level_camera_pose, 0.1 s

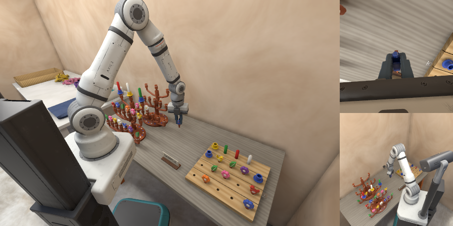R 16 527 740, 1 100 0, 97 -1 -26, 14. Base. Camera 667, -4 53 85, 100 8 0
R504632435501600500597499474014 B500500500

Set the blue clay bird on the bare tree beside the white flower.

R499631441501600500600499490000
